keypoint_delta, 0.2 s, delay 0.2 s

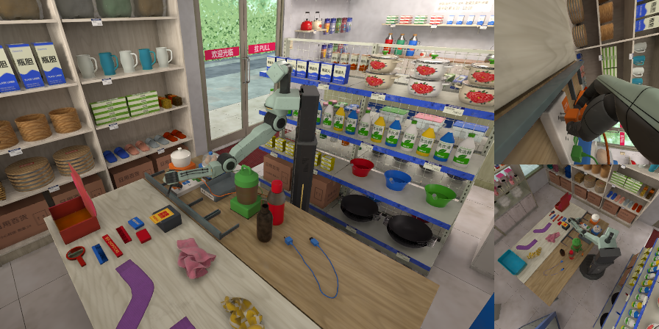R -463 964 1447, 33 75 58, -81 -9 58, 15, tips 20 32 149, 20 79 150, 8 54 75, -13 52 67. Base. Camera 1043, -1 49 87, 100 1 0

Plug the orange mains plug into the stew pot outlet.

R499510500489499509513502492t499511497i501489497m500500501r500500500 B500500500
